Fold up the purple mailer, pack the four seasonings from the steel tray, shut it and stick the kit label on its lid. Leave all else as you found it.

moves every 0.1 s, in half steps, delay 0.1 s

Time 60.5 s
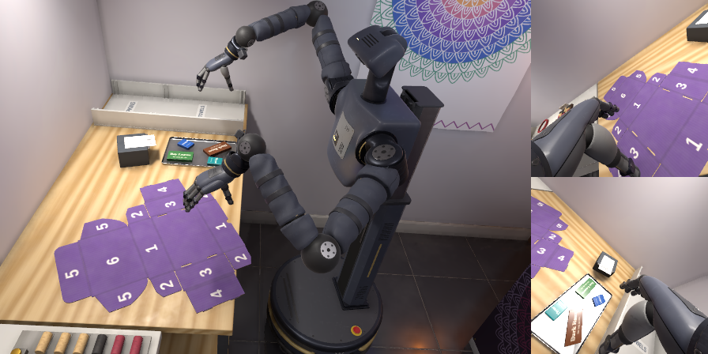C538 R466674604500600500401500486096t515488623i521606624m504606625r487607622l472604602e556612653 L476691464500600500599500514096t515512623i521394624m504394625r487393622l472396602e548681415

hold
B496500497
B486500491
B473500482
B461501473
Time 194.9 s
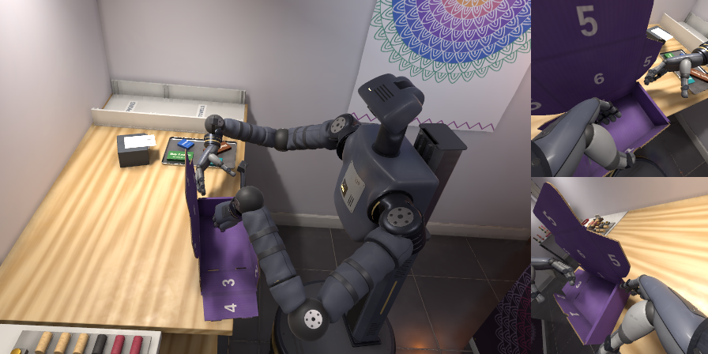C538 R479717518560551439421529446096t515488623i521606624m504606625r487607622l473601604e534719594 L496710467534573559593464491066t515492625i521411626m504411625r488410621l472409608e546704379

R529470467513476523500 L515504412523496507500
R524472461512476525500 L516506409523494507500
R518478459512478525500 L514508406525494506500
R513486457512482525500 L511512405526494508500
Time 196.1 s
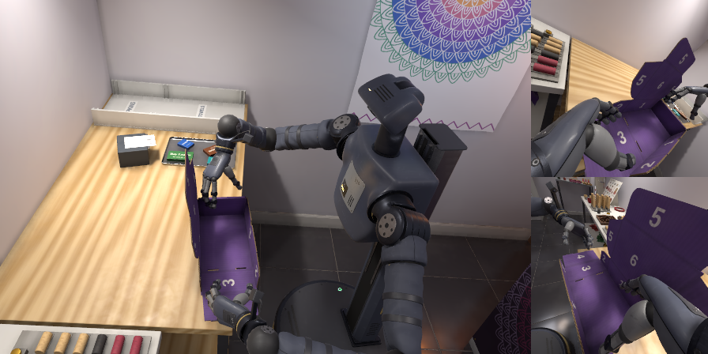C538 R486713493529594481435505424096t515488623i521606624m504606625r487607622l473601604e518712579 L495727417514534593599489489069t515495625i521411626m504411625r488410621l472409608e591717363

R511516471514490531500 L493514499503498501500e497512508
R514524474515490528500 L501500502500500500500
R513536476516492526500
R511558480515494524500 L498500501
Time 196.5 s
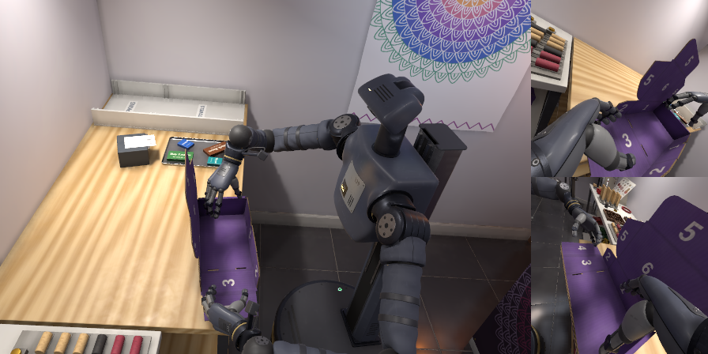C538 R488719488509599494440500420096t515488623i521606624m504606625r487607622l473601604e517712576 L494728417513532594599490490069t515495625i521411626m504411625r488410621l472409608e591719364

R510576484511494519500 L488500499
R507582490505496511500 L464500499
R499582498502500504500 L437500496
R496574502500502500500 L423504496
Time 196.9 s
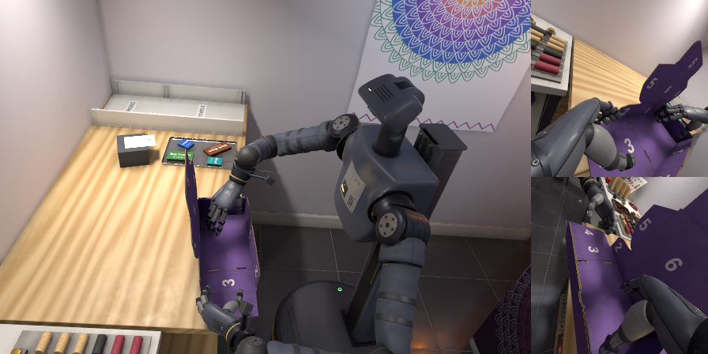C538 R489734485499600499442499419096t515488623i521606624m504606625r487607622l473601604e520718576 L489728417513532594599490490069t515495625i521411626m504411625r488410621l472409608e588720365

R498560501501502497500 L428508496
R500532500 L457504498
hold
hold
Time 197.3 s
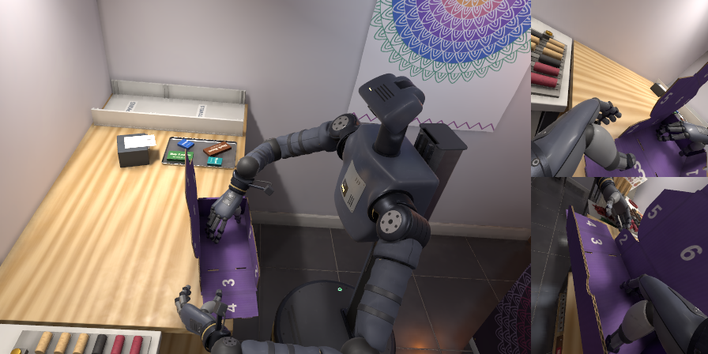C538 R488741485498600498441497419096t514487623i521606624m504606624r487607622l473601604e524722578 L477729416513532594599490490069t515495625i521411626m504411625r488410621l472409608e573721371

Rm500501502 L497504499
Rt502501500
hold
R501522502m501502502 L495502498
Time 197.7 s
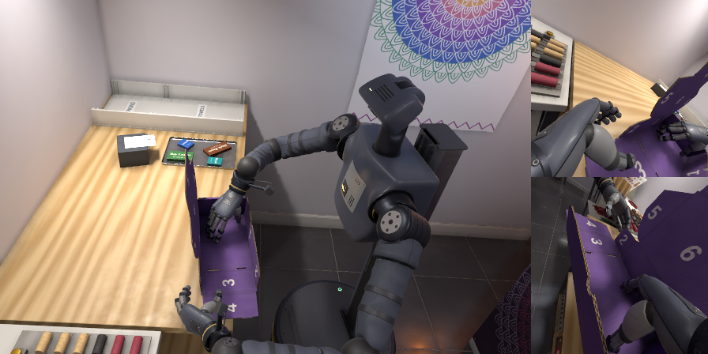C538 R488741485498600498441497419096t514488623i521606624m504606625r487607622l473601604e524722578 L477729416513532594599490490069t515495625i521411626m504411625r488410621l472409608e573722371

L494504496
L495504498
hold
Rt502500500m501503501
hold
Rt502499500 L497502512
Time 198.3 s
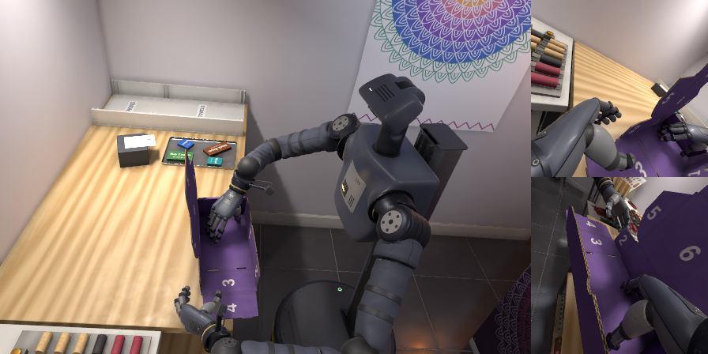C538 R488741485497600497441496419096t515488622i521606624m504605625r487607622l473601604e525722578 L476730416513532594599490490069t515495625i521411626m504411625r488410621l472409608e573722371

Rt502497499 L498502538
Rt502496498 L502502552
Rt502496498m500504501 L510500550
L518500536500498500500
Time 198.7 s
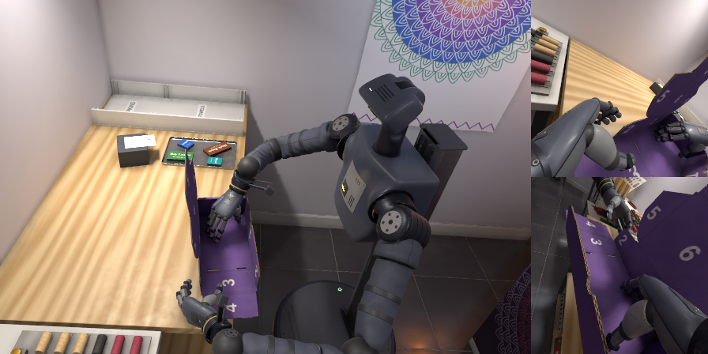C538 R488741485497600497441496419096t515486622i521606624m504605626r487607622l473601604e525722578 L477730423513532594599490490069t515495625i521411626m504411625r488410621l472409608e574723372

R500522500 L528500518501496497500
Rm501504500 L538500511500492496500e548490476
L549500520500490496500e558482469
Rt500499500 L551500534500488496500
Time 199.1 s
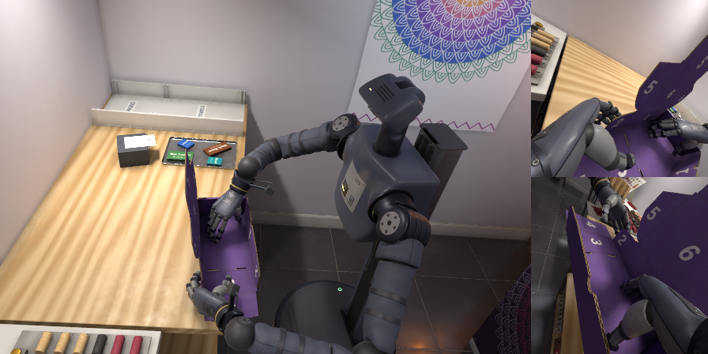C538 R488741486497600497441496419096t516484621i521606624m504606626r487607622l473601604e525722579 L483729429510533594599488494070t515495625i521410626m504411626r488410621l472409608e581723369

L544498548499486494500
Rt499500500 L531498558501486493500i500502500
L517500567501486493500i500503500
Rm500504501 L499500571501486493500
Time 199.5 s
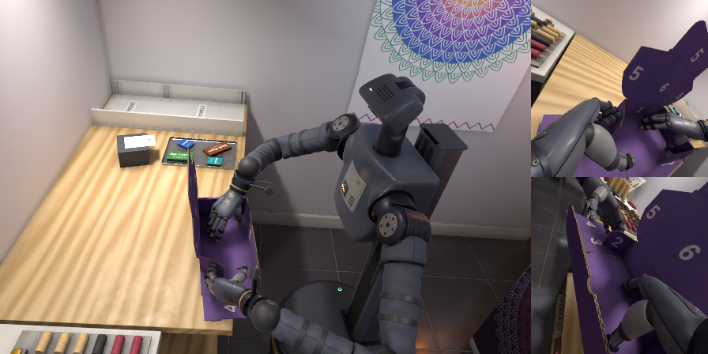C538 R488741486497600497441496419096t516484621i521606624m504606625r487607622l473602604e525722578 L493728438501532595599485504070t515495625i521409625m504411626r488410621l472409608e590718364

L481500568501486493500i501503500
L466500560501484493500
Rt499500500 L454500549502484495500
L450500536502486495500i500499500
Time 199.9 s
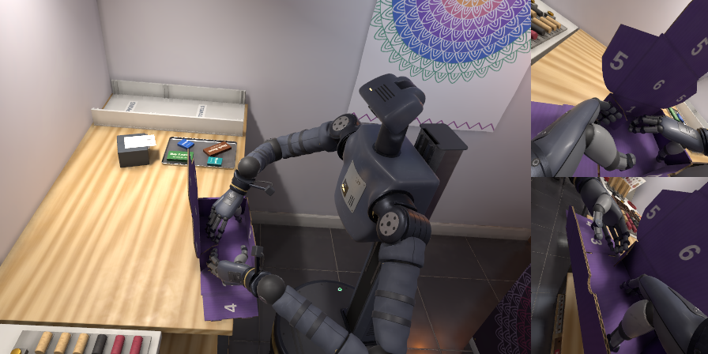C538 R488741486497600497441496419096t515484621i521606624m504606625r487607622l473602604e525723578 L489728455491532594597479516068t515495625i521413625m504411626r488410621l472409608e581724370

L454504519500490496500
Rm501504501 L466504507501494497500i500498500m500499500
Rm502502501 L481504502499498498500m500498500
Rm503500501 L507504492500504500500
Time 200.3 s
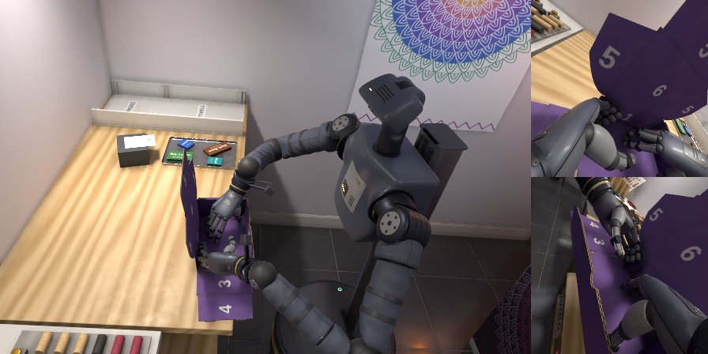C538 R488741485497600497441496420096t515485621i521606624m502610625r487607622l473602604e525722578 L482728459485531594595477523069t515495625i521411625m504412626r488410621l472409608e576728375

Rm504498501 L544504476499510503500
Rt498500499m503497501 L562500448498518505500
Rm503495501 L554492420499522507500
Rm502494502 L542482408497522508500
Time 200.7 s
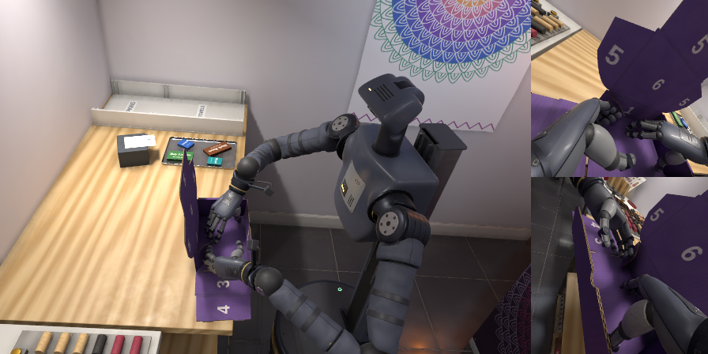C538 R488742485497600497441496420096t515484621i521606624m504612624r487607622l473602603e525722578 L490728453491532594596479516070t515495625i521411625m504410626r488410621l472409608e583722367

Rm502492502 L537472413489522509500m500501500
Rm502492502 L545478425485522511500
Rm501490503 L554490436483522512500
Ri501501500m501489503 L563502440483520510500
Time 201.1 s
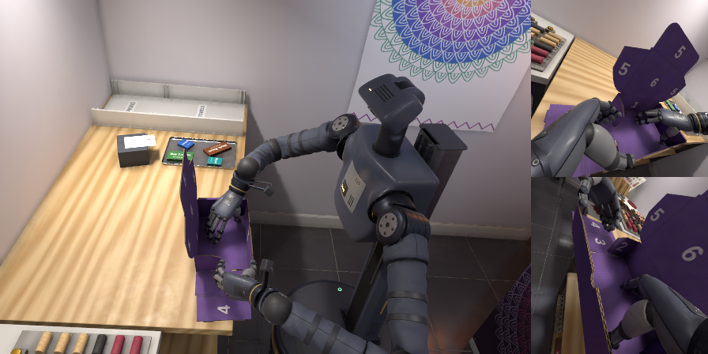C538 R488742485497600497441496420096t515484620i521605624m505612624r487607622l473602603e525723578 L502723433505540591599488500069t515495625i521411625m504411626r488410621l472409608e599705356

Rm501488503 L567508445483520510500
Rm501488503 L562512458484520509500
Rm501487503 L551514477488516508500
Rm501486503 L545514488490514507500e521424488
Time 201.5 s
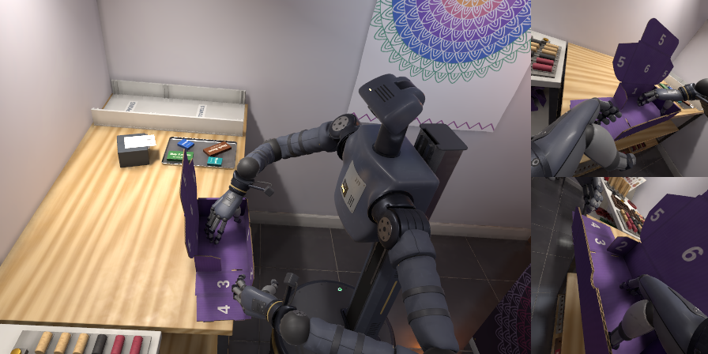C538 R488742485497600497441496419096t515484620i521605624m504611624r487607622l473602603e525723578 L515725423513551585599494489069t515495625i521411625m504411626r488410621l472409608e608695353

Rm501485503e499500498 L545514493490514507500e499376487
Rm501484503e498500496 L553518504486516508500e484358494
Rm501483504 L563524517484516509500e491396504
L543518531489512509500e510478502
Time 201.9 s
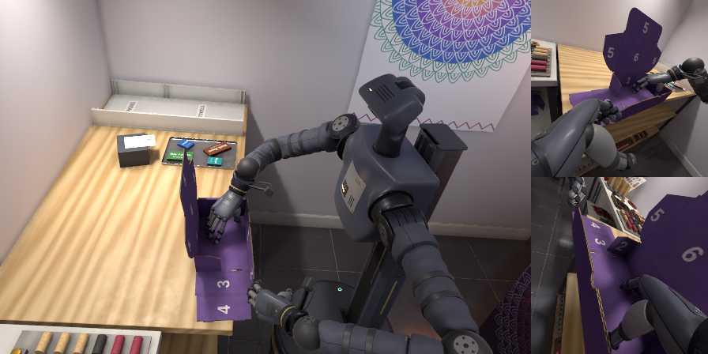C538 R488742485497600497441496419096t515484620i521605624m504611624r487607622l472603603e525722578 L526729422519559579597498478069t515495625i521411625m504411626r488410621l472409608e608671351

Rm501482504 L515512557494510505500e505554496
Rm501481503 L485504553497508503500e502614499
Ri500501500m501480503 L455500523497504503500e500646509
Rm501480503 L444498503495502504500e483628516
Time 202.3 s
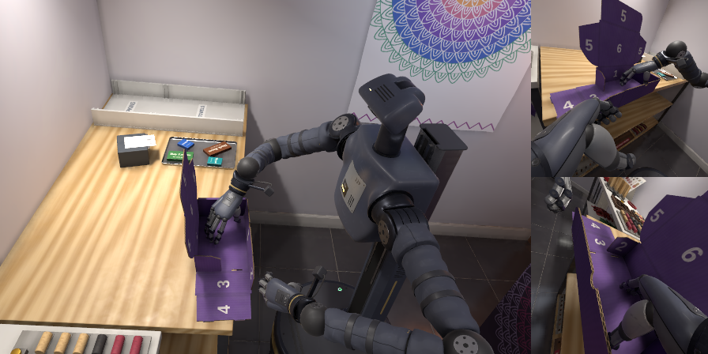C538 R488742485497600497441496419096t514484620i522605624m504610625r487607622l472603603e525723578 L530731431521565573595503470069t515495625i521411625m504411626r488410621l472409608e610687352

Rm501479503 L464500499e481560511
Lm500499500e493514503
Rt500501501m501479502
Rm501478502
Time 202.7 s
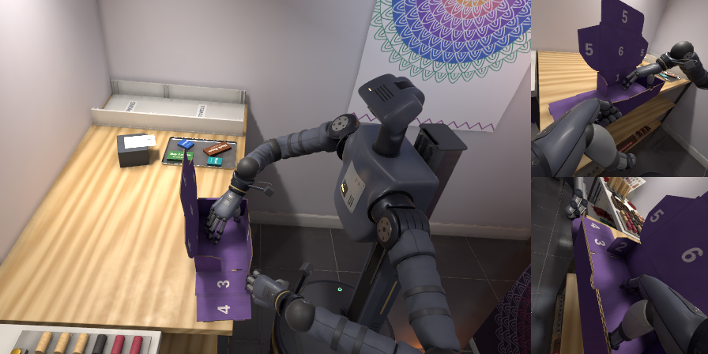C538 R488742485497600497441495419096t514484620i522606624m504609625r487607622l472603603e525723578 L523731431521566572595503470069t515495625i521411625m504411626r488410621l472409608e607695353

Rm501478502
hold
L498500501m500499499
hold
Rt501501500m501484502
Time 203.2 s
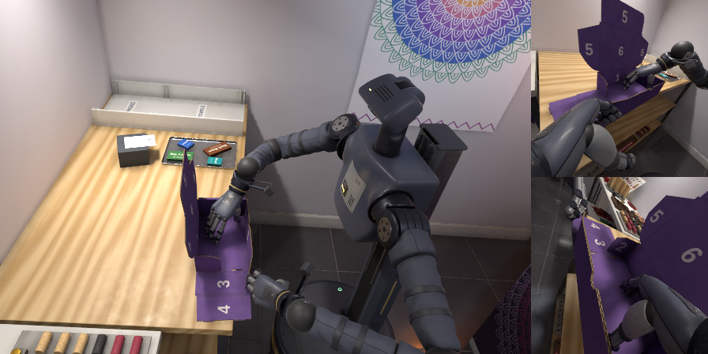C538 R488741485497600497441495419096t514483620i522606624m504603625r487607622l472603603e525722578 L524731431521566572595503470069t515495625i521411625m504411625r488410621l472409608e608695353

Rm501486502 L496500502
Rm501486503
Rm501487503 Lm500498500
Rm500488503 L498500501m500498501
Rt500503503m500489503
hold
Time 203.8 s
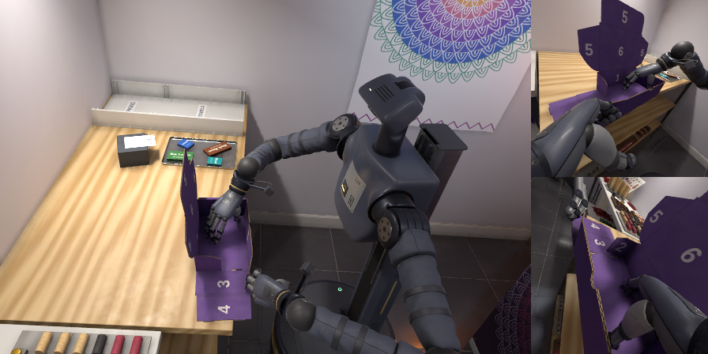C538 R488741485496600497441495419096t515484620i522606624m504603626r487607622l472603603e525722578 L524731431521566572595503470070t515495625i521411625m504410625r488410621l472409608e607695353

Rt500503502m500490502 L472500502496504502500
Rt501504502m501490502 L434498506492510506500
Rm501490502 L420496517490514511500m500500499
Rt501505502m501491502 L428496531488514512500
